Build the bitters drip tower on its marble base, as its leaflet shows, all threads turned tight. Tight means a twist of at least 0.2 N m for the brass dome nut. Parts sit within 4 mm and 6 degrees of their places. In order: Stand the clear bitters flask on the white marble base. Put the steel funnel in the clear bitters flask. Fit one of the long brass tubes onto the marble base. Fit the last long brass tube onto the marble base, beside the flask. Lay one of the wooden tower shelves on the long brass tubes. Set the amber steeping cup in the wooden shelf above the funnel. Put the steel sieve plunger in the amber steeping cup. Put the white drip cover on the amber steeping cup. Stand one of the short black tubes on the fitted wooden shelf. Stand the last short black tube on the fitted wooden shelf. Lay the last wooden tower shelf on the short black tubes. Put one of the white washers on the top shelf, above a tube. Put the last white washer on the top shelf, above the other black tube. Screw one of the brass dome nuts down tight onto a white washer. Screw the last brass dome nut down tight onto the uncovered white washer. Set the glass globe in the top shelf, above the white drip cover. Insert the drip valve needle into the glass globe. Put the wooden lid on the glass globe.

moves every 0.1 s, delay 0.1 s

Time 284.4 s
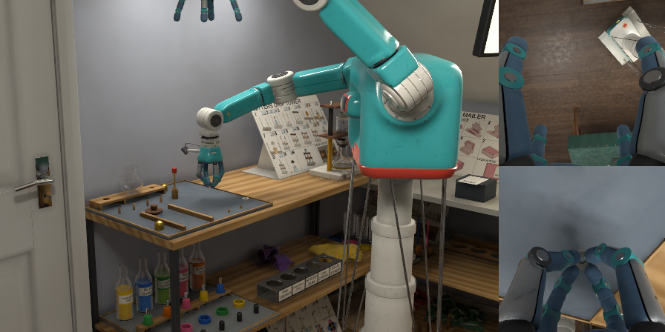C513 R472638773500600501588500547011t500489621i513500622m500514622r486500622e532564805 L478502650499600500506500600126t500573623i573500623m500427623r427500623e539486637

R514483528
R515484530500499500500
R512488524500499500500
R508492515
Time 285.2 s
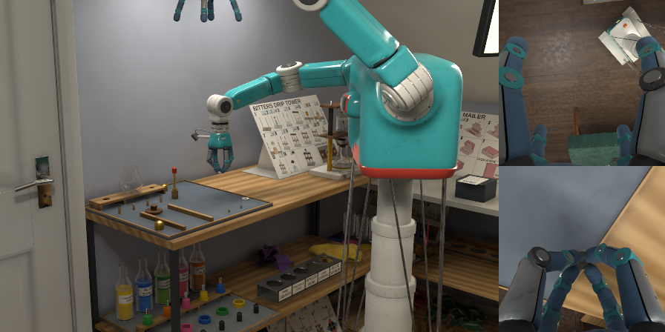C513 R479630787501600501587499550011t500489621i513500622m500514622r486500622e540557820 L478502650499600500506500600126t500573623i573500623m500427623r427500623e539486637

hold
hold
hold
R501499499
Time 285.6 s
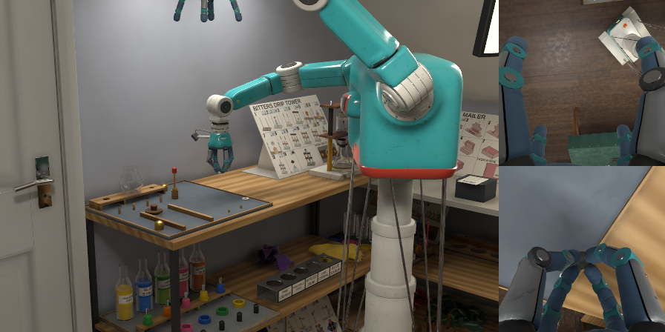C513 R479630787501600501587499550011t500489621i513500622m500514622r486500622e540557820 L478502650499600500506500600126t500573623i573500623m500427623r427500623e539486637

hold
hold
hold
B498500496
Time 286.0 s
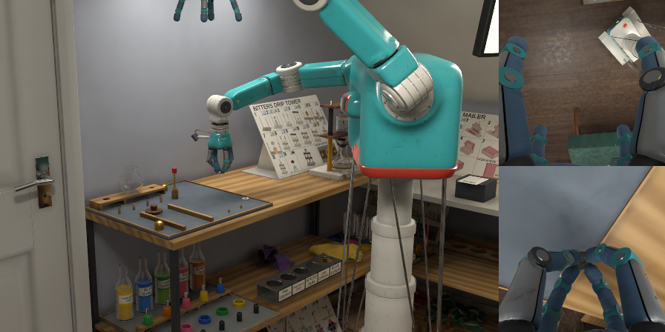C513 R479631787501600501587499550011t500489621i513500622m500514622r486500622e540557820 L478502650499600500506500600126t500573623i573500623m500427623r427500623e539486637

B490500484
B481500466
R505497502 L507496502 B473500452
B468499442
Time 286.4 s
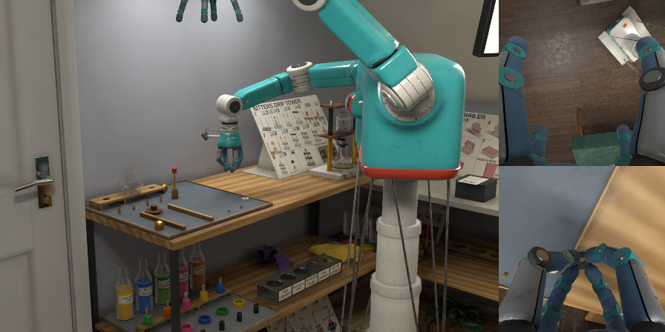C513 R490631793501600501590499544011t500489621i513500622m500514622r486500622e550557822 L480502657499600501512500599126t500573623i573500623m500427623r427500623e540486639

R501498501500501501500 B465497433
R499499500 L498500500 B466496429
R500499500500500500500 B471495428
B478494436
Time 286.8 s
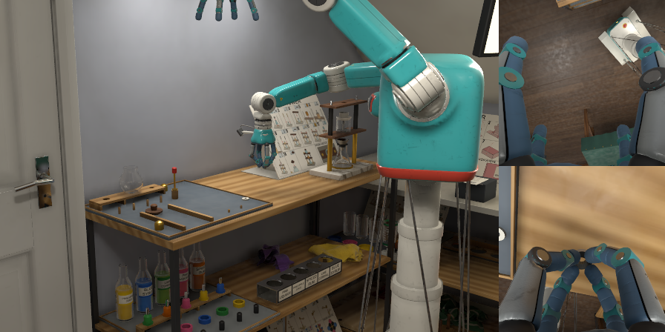C513 R518630805500600501595500531011t500489621i513500622m500514622r486500622e581557826 L490502672499600501526500597126t500573623i573500623m500427623r427500623e546486646

B487492449
hold
R498500500 L497501500
R498499497 L498500497
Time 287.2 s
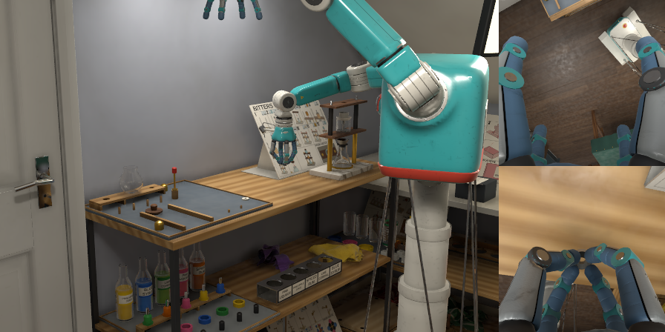C513 R534631815500600501598499521011t500489621i513500622m500514622r486500622e601557828 L491502685499600500536500593126t500573623i573500623m500427623r427500623e545486654

L503497495
hold
hold
hold
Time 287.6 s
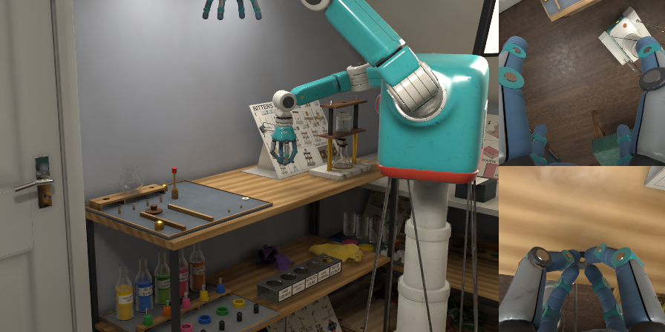C513 R534630814500600501598499521011t500489621i513500622m500514622r486500622e601557828 L491502684499600501536500593126t500573623i573500623m500427623r427500623e545486654

hold
hold
hold
R504494502 B500500500
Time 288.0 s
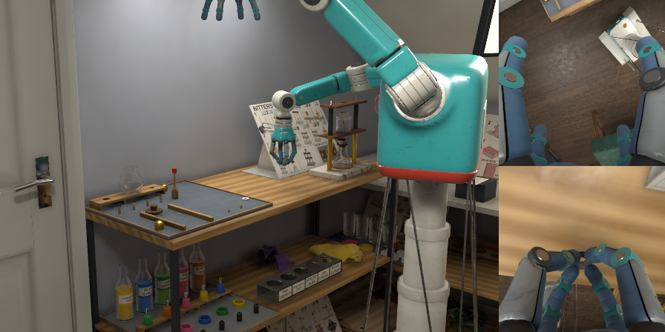C513 R533630814501600501598499521011t500489621i513500622m500514622r486500622e601557828 L490502685499600501536500593126t500573623i573500623m500427623r427500623e545486654

R507489506
R512481513500499500500
R520472516500498500500
R526464520500498500500
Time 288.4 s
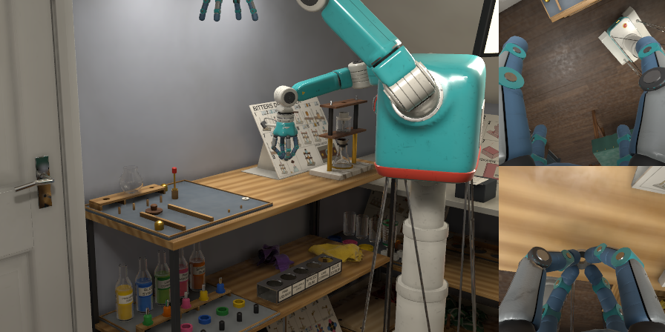C513 R536625818501600501598499522011t500489621i513500622m500514622r486500622e604554831 L489503685500600501536500593126t500573623i573500623m500427623r427500623e544486654

R527462522500498500500
R526462524500498500500
R527462524 L499500501
R528460524500498500500
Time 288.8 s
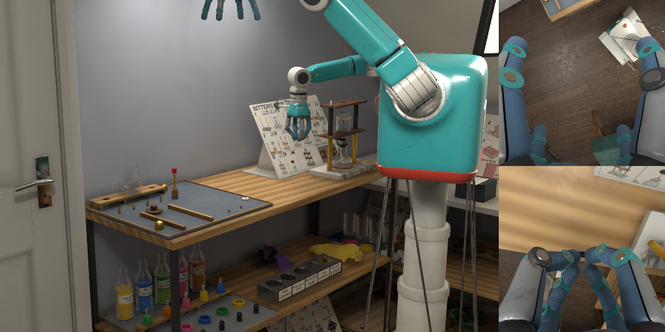C513 R548609827500600501597500524011t500489621i513500622m500514622r486500622e617545837 L490502685499600501536500593126t500573623i573500623m500427623r427500623e545486654

R528460524
R527461523500498500500
R527462523500498500500
R527461524500498500500
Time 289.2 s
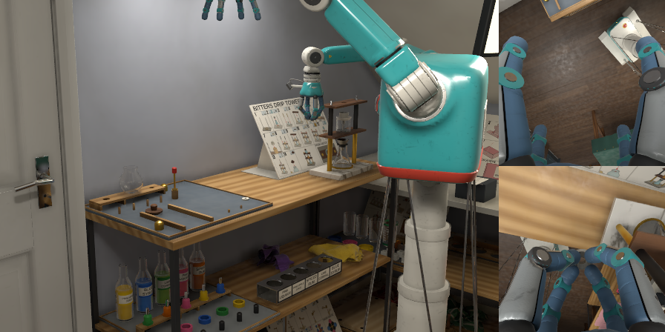C513 R560592837500600501596500527011t500489621i513500622m500514622r486500622e631536840 L490502685499600501536500593126t500573623i573500623m500427623r427500623e545486654

R528461523500498499500
R527461523500498499500
R526464522500498500500
R523473520
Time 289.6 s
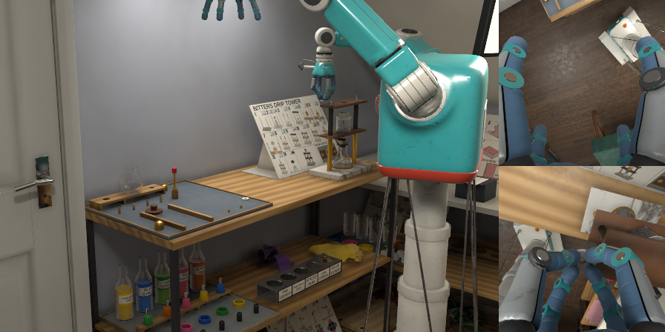C513 R572576848500600501595500530011t500489621i513500622m500514622r486500622e642529840 L490502685499600501536500593126t500573623i573500623m500427623r427500623e545486654

R520483517500499500500
R514498512
R509512507500499500500
R504515503
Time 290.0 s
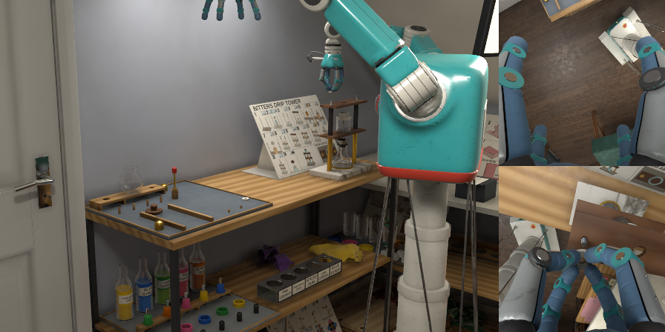C513 R579572854500600501595500532011t500489621i513500622m500514622r486500622e649527839 L490502685499600501536500593126t500573623i573500623m500427623r427500623e545486654

R502511501
R501505500
hold
hold
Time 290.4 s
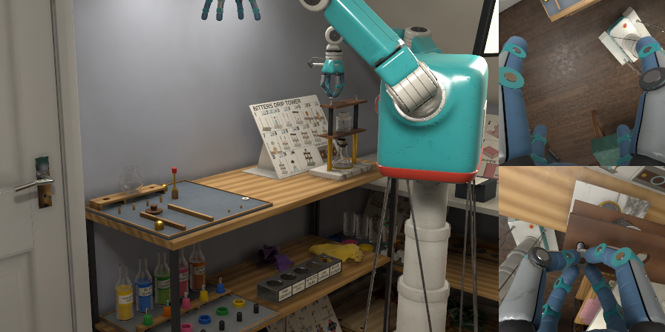C513 R580576854500600501595500532011t500489621i513500622m500514622r486500622e651528839 L490502685499600501536500593126t500573623i573500623m500427623r427500623e545486654

hold
R499500499 L501498499
R499502499499500499500
R499503500
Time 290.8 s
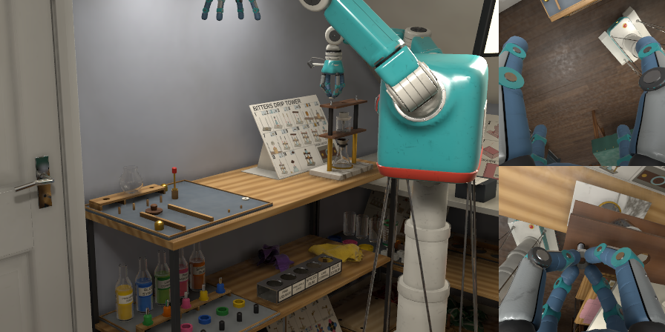C513 R580577854500600501595500532011t500489621i513500622m500514622r486500622e651528839 L490502685499600501536500593126t500573623i573500623m500427623r427500623e545486654

R500503500499500499500
R500503500
R501504499
R501504499
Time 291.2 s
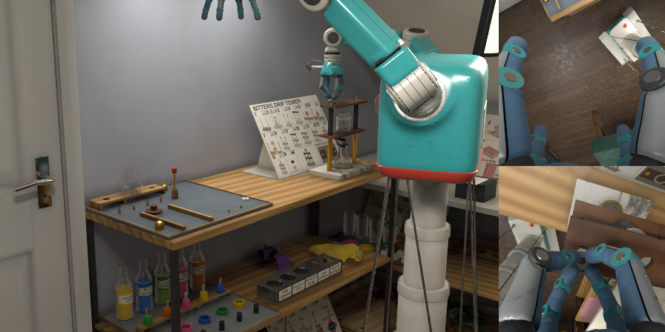C513 R579579854501600499595499532011t500489621i513500622m500514622r486500622e649529840 L490502685499600501536500593126t500573623i573500623m500427623r427500623e545486654

R501504500
R501504500
R501504500
R501504499
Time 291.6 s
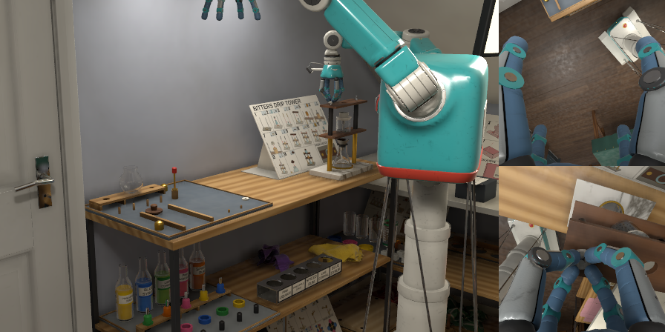C513 R579581854501600499595499532011t500489621i513500622m500514622r486500622e649529840 L490502685499600501536500593126t500573623i573500623m500427623r427500623e545486654

R501504499
R501504500
R501504500
R501499500
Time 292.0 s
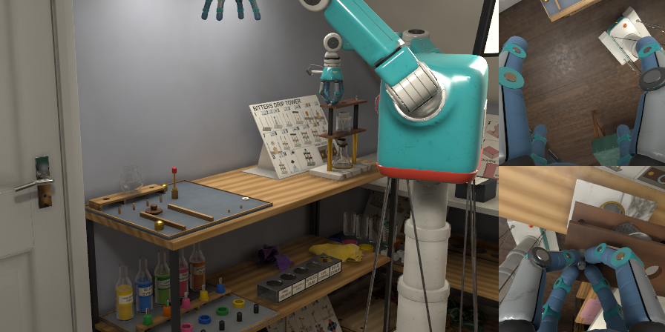C513 R579583854501600499595499532011t500489621i513500622m500514622r486500622e649530840 L490502684499600501536500593126t500573623i573500623m500427623r427500623e545486654

hold
hold
hold
hold
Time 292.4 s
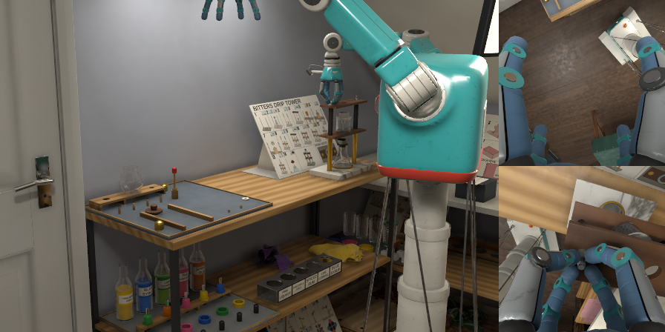C513 R579583854501600499595499532011t500489621i513500622m500513622r486500622e649530840 L490502685499600501536500593126t500573623i573500623m500427623r427500623e545486654

hold
Rt500505498i489500495
Rt500502499i492500496m500492496r508500496
Rt500496501i501500499m500500499r500500499
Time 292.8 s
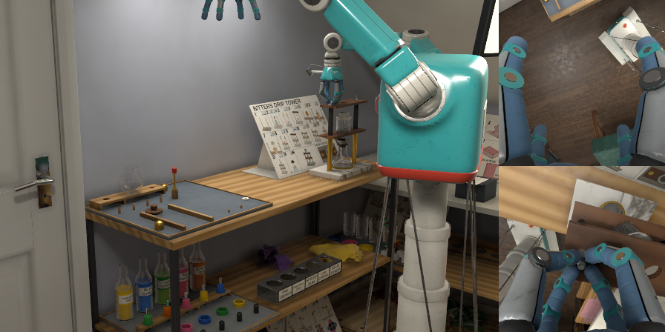C513 R579583854501600499595499532011t500489621i513500622m500513622r486500622e649530840 L490502685499600501536500593126t500573623i573500623m500427623r427500623e545486654

Rt500490502i508500501m500507501r493500501
Rt500489502i509500501m500509501r491500501
Rt500490502m500509502
Rt500496501i504500501m500505501
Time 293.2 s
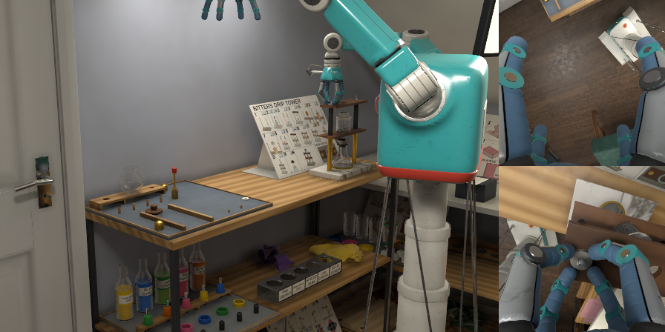C513 R579583854501600499595499532026t500479623i520500622m500519623r481500623e650530840 L490502685499600501536500593126t500573623i573500623m500427623r427500623e545486654

Rt500499500
Rt500501500
R501493499
R500487499t500498500i503500500m500503500r498500500
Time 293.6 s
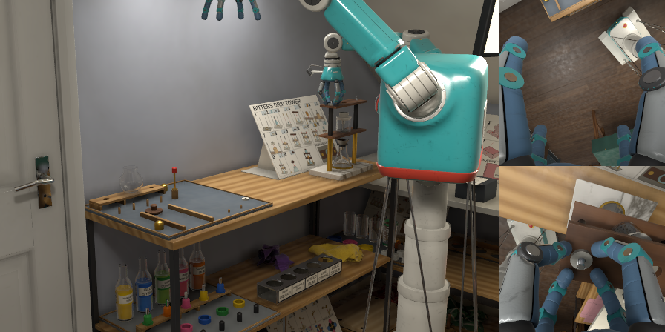C513 R579583854501600499595499532031t500477623i522500623m500522623r478500623e650530840 L490502685499600501536500593126t500573623i573500623m500427623r427500623e545486654

R499481497500502500500
R497477494500504500500m500502500r498500500
R493484488500505500500
R488496482500505500500
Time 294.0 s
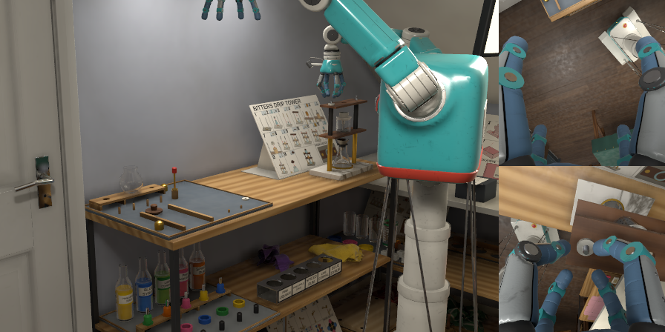C513 R578575853501600499596499528036t500475623i525500623m500525623r476500623e649528840 L490502685499600501536500593126t500573623i573500623m500427623r427500623e545486654

R484512476500507500500
R481523472500510501500
R479530469500511500500
R478532468500511500500
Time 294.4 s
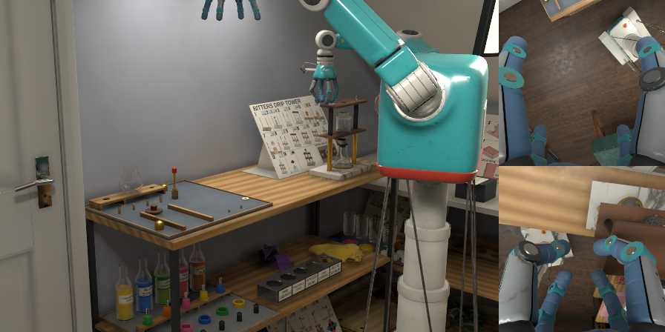C513 R570582842501600499599499516036t500475623i525500623m500525623r475500623e643530840 L490502685499600501536500593126t500573623i573500623m500427623r427500623e545486654

R477532467500512500500
R477533467500512500500
R478533467500512501500
R478533467500512501500e472515495
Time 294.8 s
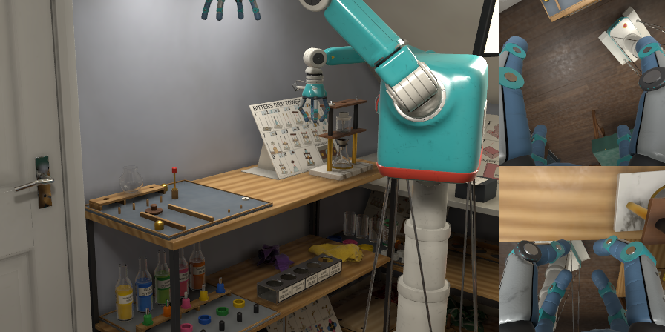C513 R560597828501600499600499499036t500475623i525500623m500525623r475500623e632537840 L490502685499600501536500593126t500573623i573500623m500427623r427500623e545486654

R481533471500511500500
R484531476500509500500
R490525485500507501500
R496516493500505501500
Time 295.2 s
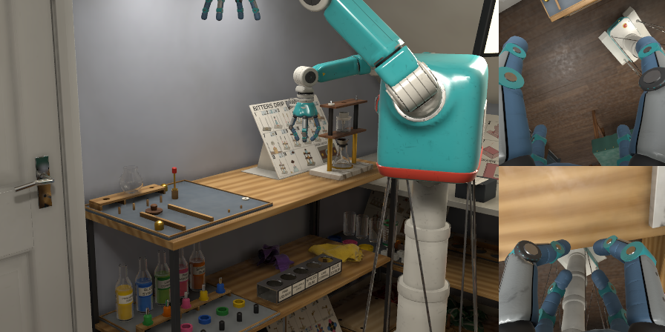C513 R552611817501600499599499484036t500475623i525500623m500525623r475500623e620544838 L490502685499600501536500593126t500573623i573500623m500427623r427500623e545486654

R500507498
R501502499
R501499499
hold
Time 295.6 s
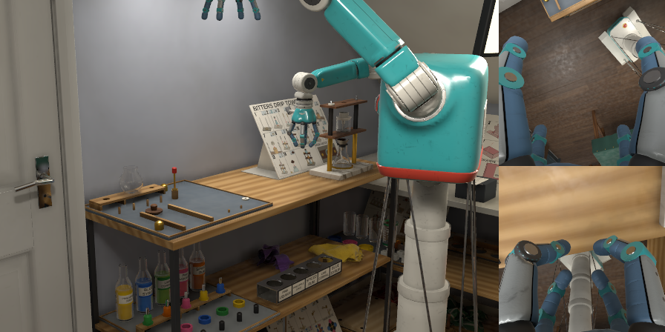C513 R551615816501600499598499480036t500475623i525500623m500525623r475500623e618547837 L490502685499600501536500593126t500573623i573500623m500427623r427500623e545486654

hold
hold
hold
R501498500
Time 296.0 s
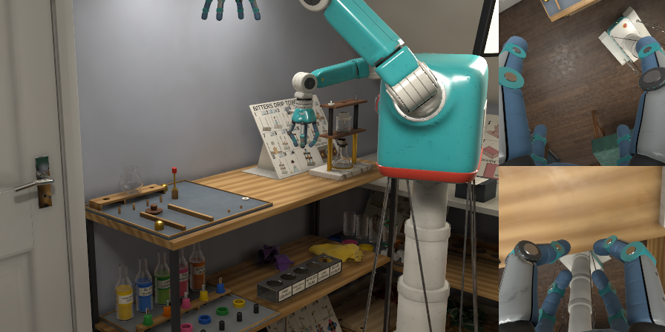C513 R551615816501600499598499481036t500475623i525500623m500525623r475500623e618547837 L490502685499600501536500593126t500573623i573500623m500427623r427500623e545486654

hold
R501498500
hold
hold
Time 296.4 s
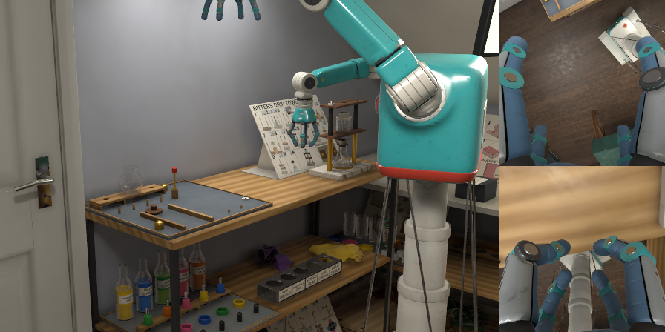C513 R551615816501600499598499481036t500475623i525500623m500525623r475500623e619547837 L490502685499600501536500593126t500573623i573500623m500427623r427500623e545486654

B503500503
B513500514
B526501531
L494501500 B533501541
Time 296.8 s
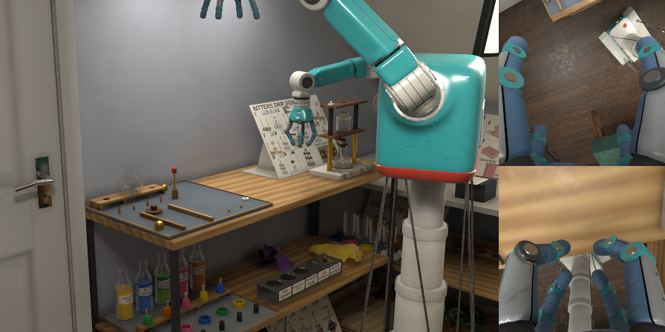C513 R546614816500600499598500483036t500475623i525500623m500525623r475500623e615547838 L489501683499600501534500594126t500573623i573500623m500427623r427500623e543486654

R495501499 L494502498 B530501538
B518501524
hold
R510495500 L512495500
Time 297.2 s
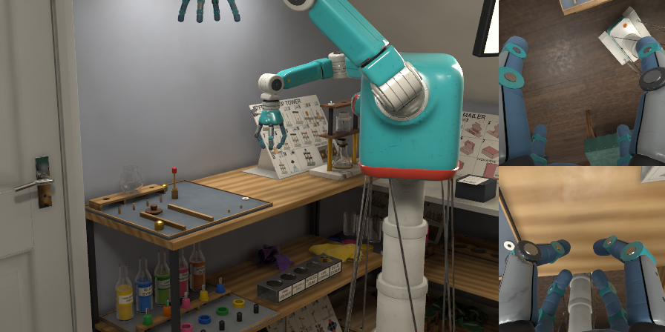C513 R523615812501600499600499492036t500475623i525500623m500525623r475500623e589547840 L477503674500600501525499597126t500573623i573500623m500427623r427500623e538485649

hold
L495502501
hold
hold
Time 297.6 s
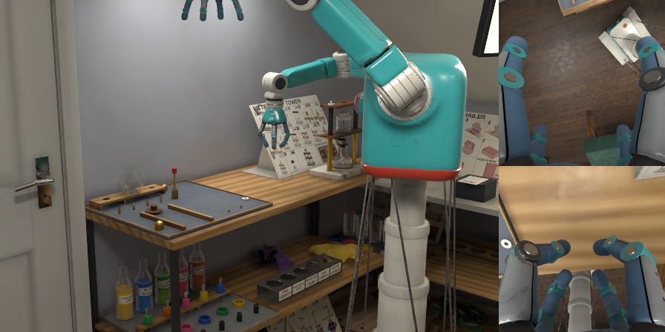C513 R525615812501600499600499491036t500475623i525500623m500525623r475500623e590547841 L478503675499600501526500597126t500573623i573500623m500427623r427500623e537486650

hold
hold
hold
L498500500 B500500500
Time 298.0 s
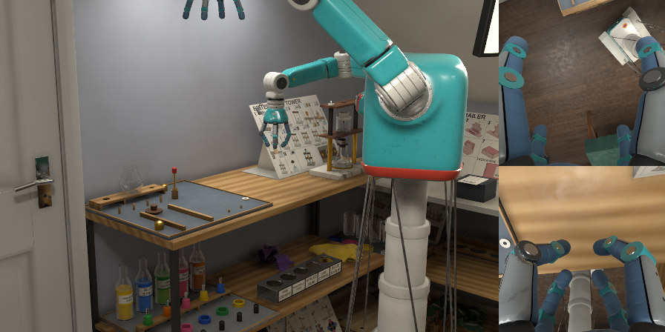C513 R526614812500600499600500491036t500475623i525500623m500525623r475500623e590547841 L480502675499600501526500597126t500573623i573500623m500427623r427500623e536486650

Rt500496501i506500502m500504501r494500502 L501498500
Rt500483504i525500504m500517504r474500504
Rt500467503i550500498m500534503r450500498
Rt500461499i556500490m500541499r444500490
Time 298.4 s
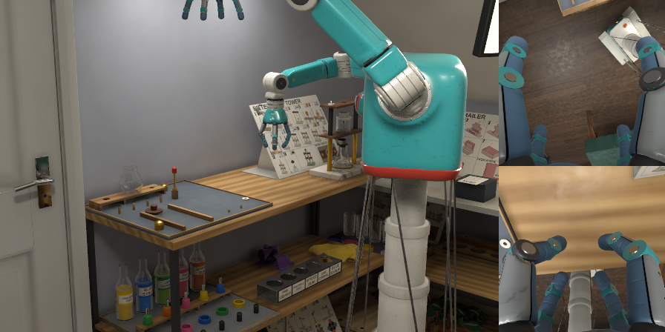C513 R526614812500600499600499491055t500465626i538500627m500533626r462500627e591547841 L479502675499600501526500597126t500573623i573500623m500427623r427500623e536486650

Rt500471497i543500486m500533496r457500486
Rt500482496m500520496
Ri511500493r489500493
Ri510500493r490500492
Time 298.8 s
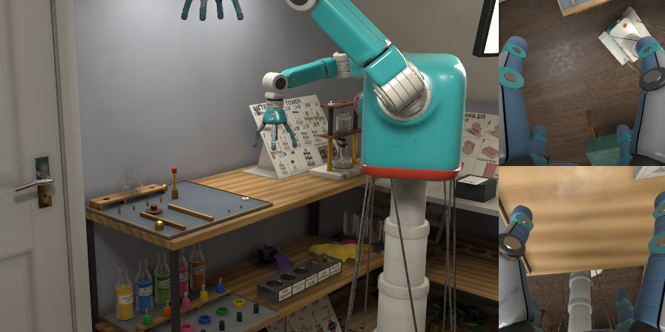C513 R526615812501600499600499491126t500429624i587500615m500571624r412500615e590547841 L479502675499600501526500597126t500573623i573500623m500427623r427500623e536486650

Rt500501500m500499500
R499500497500501500500t500512500i504500496m500490500
R496502492500503500500i502500498m500488500
R492504486500505500500t500510499m500490499
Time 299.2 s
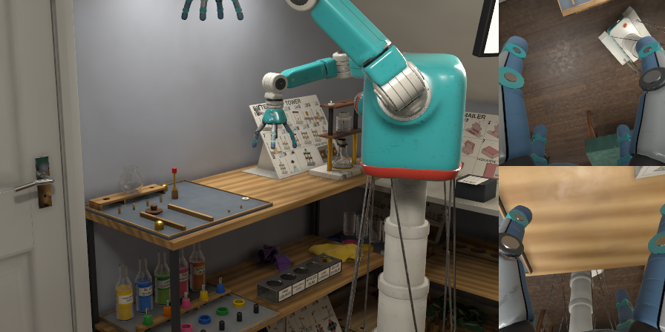C513 R525615811501600499599499490119t500435624i594500611m500567624r405500609e590547841 L479502675499600501526500597126t500573623i573500623m500427623r427500623e536486650

R489506481500506500500t500507499m500491499
R487507478500507500500t500506500m500490500
R487508477501507500500t500505500m500489500
R487508477501507500500t500505500m500488500
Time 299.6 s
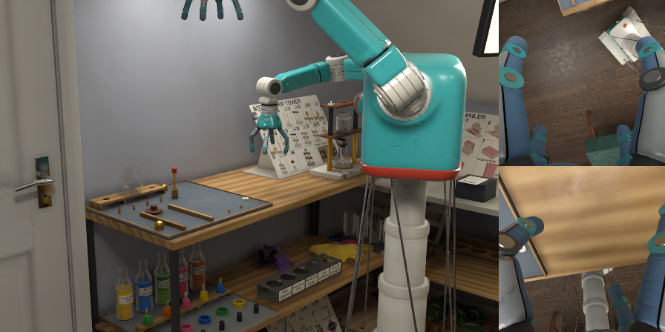C513 R520618803501600499598499480097t500444623i594500611m500555623r404500608e583550837 L479502675499600501526500597126t500573623i573500623m500427623r427500623e536486650

R488507478500507501500t500506500m500489500
R488507478500508501500t500507500m500488500
R487508478500508500500t500508500m500488500
R487508477500507500500t500508500m500488500
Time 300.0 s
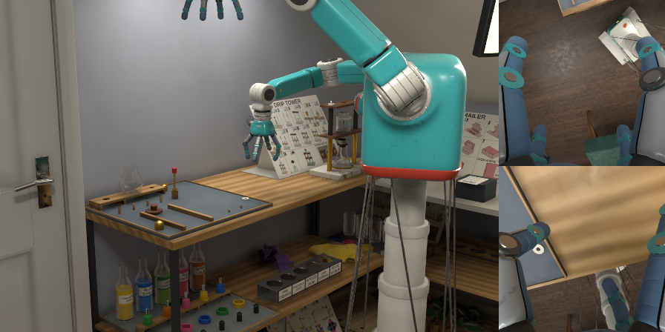C513 R514622794501600500595499469076t500451623i594500611m500541623r404500608e575554831 L479502675499600501526500597126t500573623i573500623m500427623r427500623e536486650

R487507478500507500500t500507500m500488500
R487507478500507500500t500511500m500489500
R487508478500507501500t500512500m500494500
R488509478500507501500t500512500m500495500
